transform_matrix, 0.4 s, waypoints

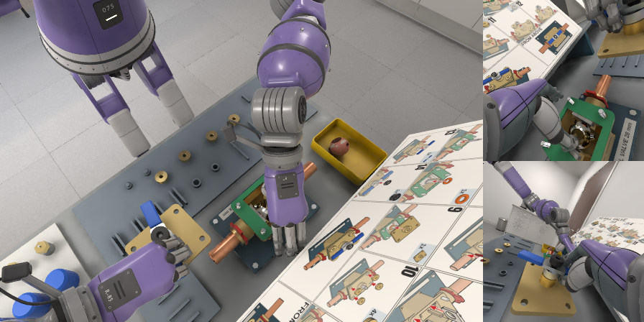R 519 -184 143, -7 46 -89, 25 87 43, 0, tips 16 45 121, 24 52 124, 5 41 119, -11 43 56. L 572 -12 70, 4 -2 -100, -84 54 -4, 90, tips 16 -1 124, 21 -105 124, 4 -106 125, -12 -107 122. Base. Camera 655 -160 605, -37 30 -88, 66 75 -2
right matrix: -0.967 0.245 -0.069 0.519 0.188 0.869 0.458 -0.184 0.172 0.430 -0.886 0.143; gripper: 0.000; thumb: 0.016 0.045 0.121; index: 0.024 0.052 0.124; middle: 0.005 0.041 0.119; ring: -0.011 0.043 0.056
left matrix: -0.539 -0.842 0.040 0.572 -0.843 0.538 -0.015 -0.012 -0.009 -0.042 -0.999 0.070; gripper: 0.090; thumb: 0.016 -0.001 0.124; index: 0.021 -0.105 0.124; middle: 0.004 -0.106 0.125; ring: -0.012 -0.107 0.122
base: 0.000 0.000 0.000

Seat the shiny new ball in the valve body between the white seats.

right matrix: -0.966 0.249 -0.075 0.518 0.188 0.869 0.457 -0.185 0.179 0.427 -0.886 0.146; thumb: 0.017 0.072 0.107; index: 0.017 0.030 0.112; middle: 0.004 0.034 0.113; ring: -0.011 0.044 0.056
left matrix: -0.412 -0.911 0.032 0.568 -0.911 0.412 -0.002 -0.012 -0.012 -0.030 -0.999 0.083; gripper: 0.084; thumb: 0.013 -0.008 0.124
